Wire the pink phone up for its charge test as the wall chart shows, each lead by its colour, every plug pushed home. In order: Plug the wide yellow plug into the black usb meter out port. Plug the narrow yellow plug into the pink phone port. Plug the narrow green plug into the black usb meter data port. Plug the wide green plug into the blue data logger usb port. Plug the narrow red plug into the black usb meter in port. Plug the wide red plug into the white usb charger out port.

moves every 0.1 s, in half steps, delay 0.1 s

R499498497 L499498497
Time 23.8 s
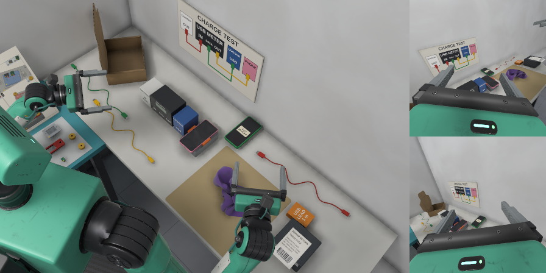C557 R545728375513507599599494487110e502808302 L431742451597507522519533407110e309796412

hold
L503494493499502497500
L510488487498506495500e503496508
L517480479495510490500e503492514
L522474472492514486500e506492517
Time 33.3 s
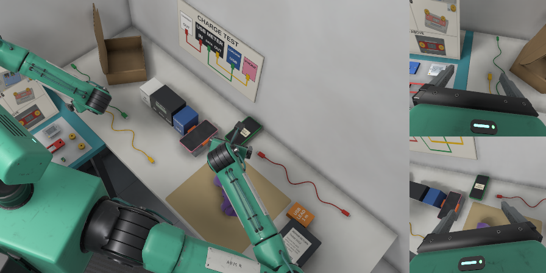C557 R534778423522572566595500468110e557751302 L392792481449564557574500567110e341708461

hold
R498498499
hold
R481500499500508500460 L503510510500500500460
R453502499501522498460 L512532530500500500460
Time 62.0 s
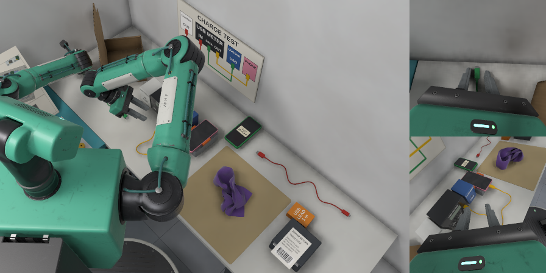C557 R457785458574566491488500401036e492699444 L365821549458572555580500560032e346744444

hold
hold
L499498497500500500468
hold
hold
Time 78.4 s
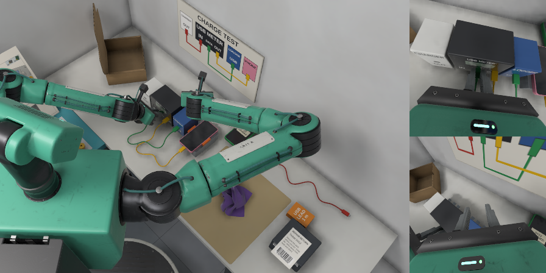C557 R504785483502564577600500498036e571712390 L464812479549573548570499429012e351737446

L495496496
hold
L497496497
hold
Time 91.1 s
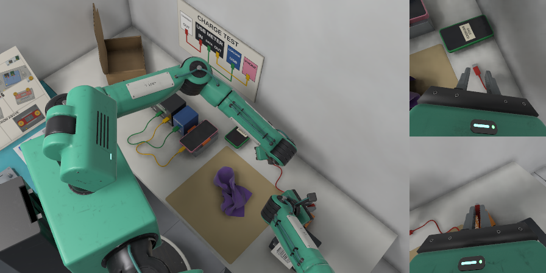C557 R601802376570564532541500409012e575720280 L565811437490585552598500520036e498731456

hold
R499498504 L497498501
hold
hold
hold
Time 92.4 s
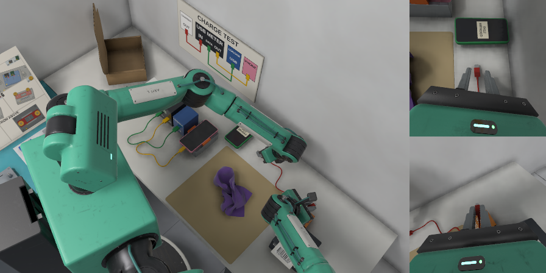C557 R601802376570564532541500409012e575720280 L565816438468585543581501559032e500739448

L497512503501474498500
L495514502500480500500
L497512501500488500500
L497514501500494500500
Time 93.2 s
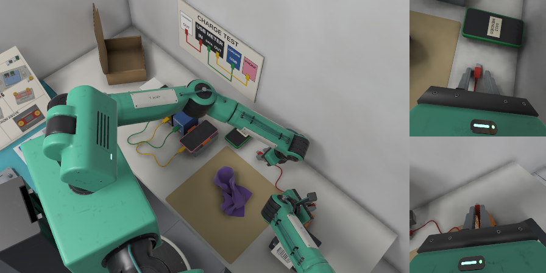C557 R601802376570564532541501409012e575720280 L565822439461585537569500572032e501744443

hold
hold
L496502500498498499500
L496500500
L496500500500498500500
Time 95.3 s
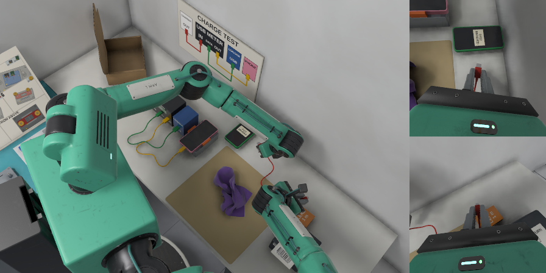C557 R593798382571564529538500407012e576719288 L563810441477585548590500543015e497732457

R478488513501502498500 L489480511500536500500e481474531
R477488515500502500500 L489480511500536500500e482478529
R477490515500504500500 L489482511498536499500e482478529
R479490515 L492482510498536499500
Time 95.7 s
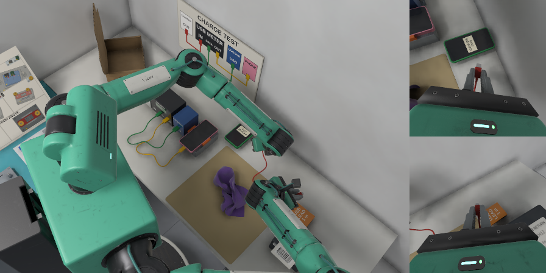C557 R589796385571564528536500407012e576719293 L561806444491585552599500516015e492726464

R480490514500502500500 L490482509500536500500
R478488513500502500500 L490480509500536500500
R478488513500504500500 L491480507500536500500
R477488515 L490480509500538500500
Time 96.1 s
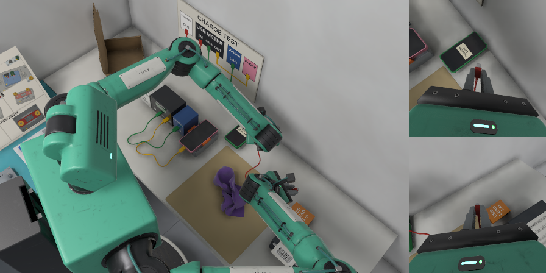C557 R585794388572564526534500406012e576719297 L559803446506585553599500489015e487721471

R477490515500502500500 L490482509500536500500
R477490515500502500500 L491482507500536500500
R480488514500504500500 L491482507500536500500
R480488514 L489482506498538499500e468474528
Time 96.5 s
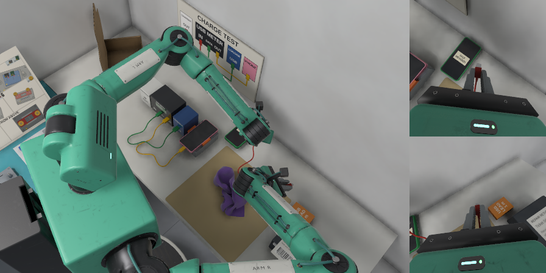C557 R580792391572564525532500405012e576719302 L558799448520585549592500461015e480716478

R478490513498502499500 L489480506498538499500e465476529
R478490513498502499500 L490480505500536500500
R480488514501504498500 L492480505500536500500
R480490512 L490482505500536500500
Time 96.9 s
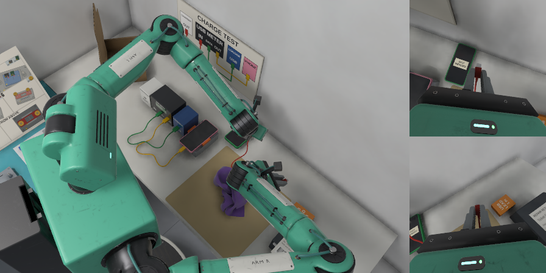C557 R576790395573564523530499405012e575718308 L556795449533585541578500437015e472711484

R478490513500502500500 L490482505500536500500
R478488513 L488480504500538500500
R480488514500502500500 L488480504498538499500
R480488514500504500500 L488482504498536499500
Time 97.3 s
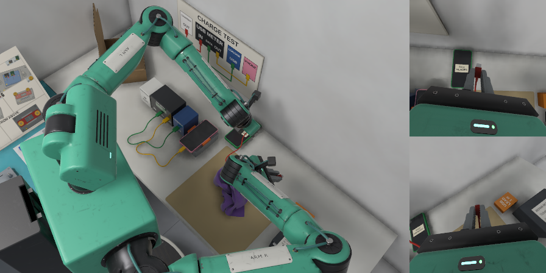C557 R571788398574564522529499404012e574719313 L554791450544585530557500418015e463708490

R478490513 L490480505500536500500
R478490513500502500500 L489480502500536500500
R481490510 L489482502500534500500
R487492506500502500500 L493488502500522500500
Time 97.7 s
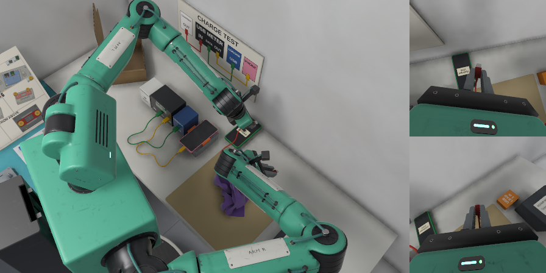C557 R568786401574564520527499404012e573719317 L552788451550585518535500406015e456706493

L496496499e498492499
hold
hold
hold
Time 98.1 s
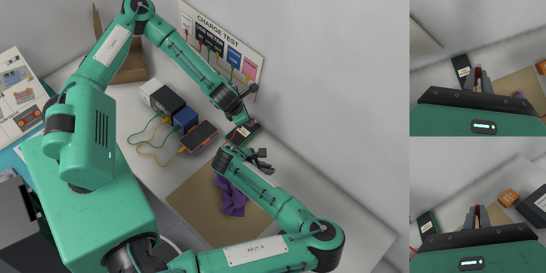C557 R566786401574564519526499403012e573719318 L551787452551585514526500403015e453704494

hold
R499498497
R500498496
hold
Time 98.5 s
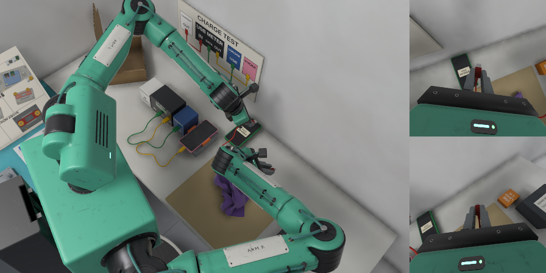C557 R566785401574564519526499403012e573719318 L551787452551585514526500403015e453704494

hold
hold
B498501503
B494504513
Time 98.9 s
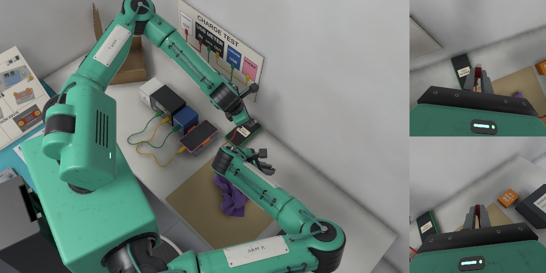C557 R566785401574564519526499403012e573719318 L551787452551585514526500403015e453704494

B488509528
B481514542
B475518553
B470520562
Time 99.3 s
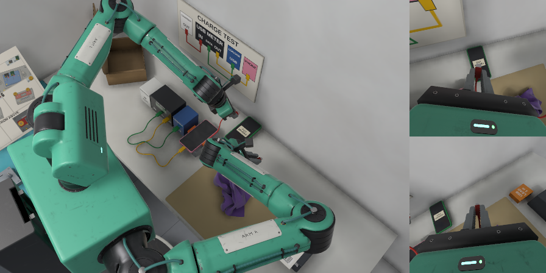C557 R548786418571565528538499407012e565719336 L527787466549585520538500407015e424704497

B467521569
B467522571
B467522572
R501500498 B468521568
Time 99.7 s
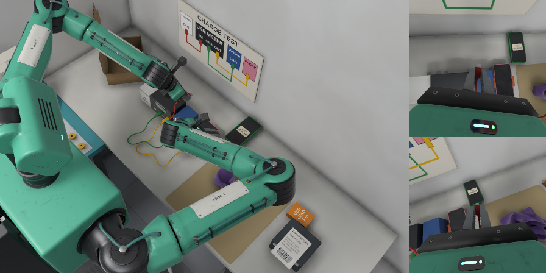C557 R516785439565564541554499416012e551719358 L486787483545585528554500416015e387704494

B472519561
B477516551
B482512539
B488508524
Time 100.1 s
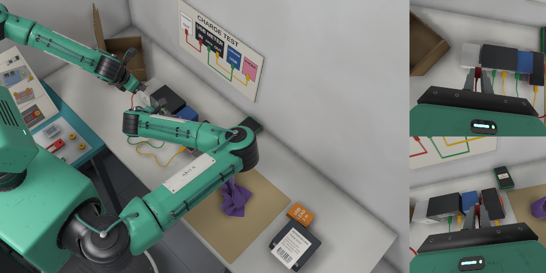C557 R481785454556564552569499427012e527719384 L444787491539585536569499427015e338704482

B495504511
hold
hold
hold
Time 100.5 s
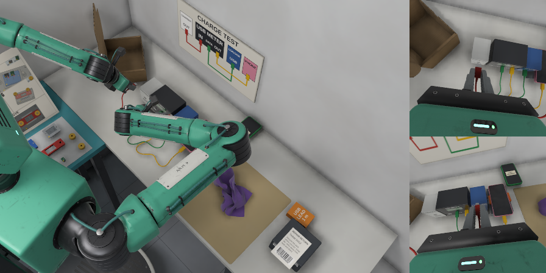C557 R478786455555565553570499429012e525719386 L440787492538585537570500429015e334704480

hold
hold
hold
hold
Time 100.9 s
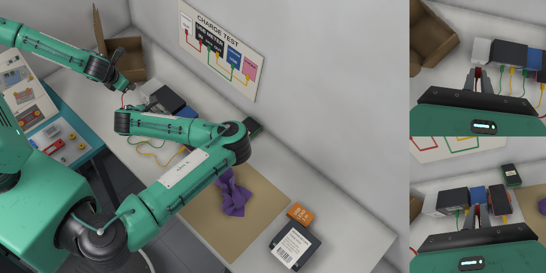C557 R478785455555564553570499429012e525719386 L440787492538585537570500429015e334704480

hold
hold
R489518502 L500544494
R479538509 L503590493
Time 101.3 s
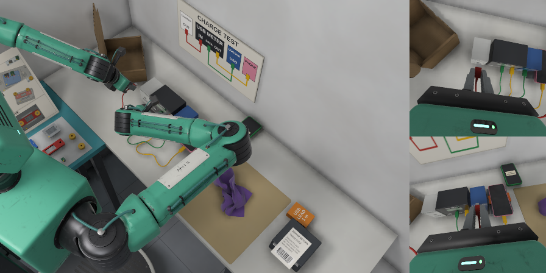C557 R477787455555564553570499429012e524720387 L440790491538585537570500429015e335706481

R477548515 L508600497
R477548515 L511586500
R476548512502500501500 L513562505
R477542508 L515538510
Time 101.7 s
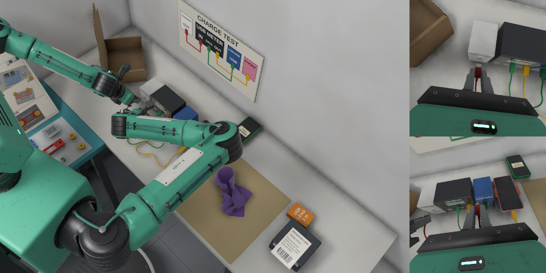C557 R472798459555564553570499428012e518728392 L442810492538585537570500429015e340718482

R486524503 L510516506
hold
hold
hold
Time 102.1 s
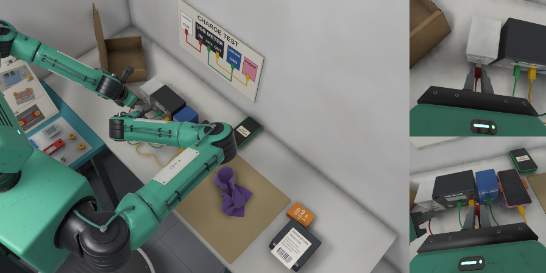C557 R470801460555564553570500429012e516730393 L444812493538585537570500429015e342720482

hold
L503498503
L506500507
hold
hold
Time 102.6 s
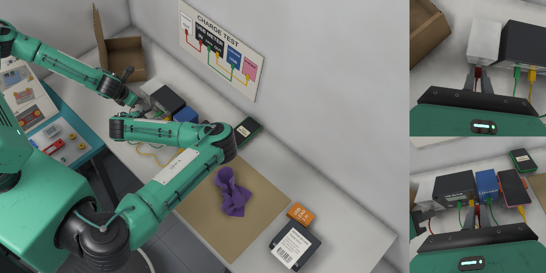C557 R470801460555564553570500429012e516730393 L444812495538585537570500429015e343720482

hold
hold
L501498498
L504498501
L507498505
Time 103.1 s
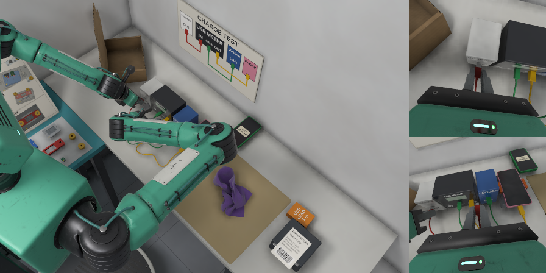C557 R470801460555564553570500429012e516730393 L445812495538585537570500429015e343720482

L509498505
L508496507
R501500498 L510496508
L513496511503500499500
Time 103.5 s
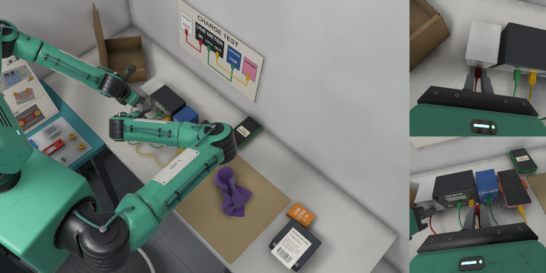C557 R470801460555564554570500429012e516730393 L446812495537585536570500429015e344720482

L515496512
L514496514
L511496511
hold
